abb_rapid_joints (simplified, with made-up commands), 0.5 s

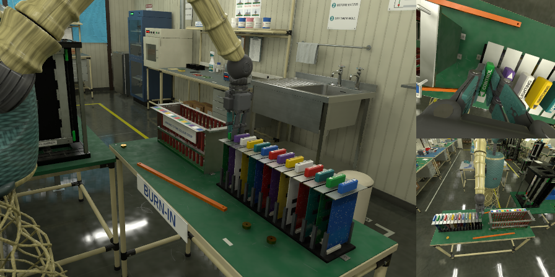R joints 140 5 -10 103 4 -36 -4, 740 -354 197, 1 0 -100, -18 -98 0, 14. Torso joints 670. Base. Camera -84 -1080 538, 65 69 -32, 73 -68 4
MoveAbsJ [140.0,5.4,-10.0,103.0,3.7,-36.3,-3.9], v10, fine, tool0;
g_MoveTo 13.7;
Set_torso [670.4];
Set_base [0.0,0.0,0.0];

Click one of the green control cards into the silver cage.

MoveAbsJ [140.8,5.3,-10.1,103.0,3.7,-37.0,-3.8], v20, fine, tool0;
g_MoveTo 0.0;
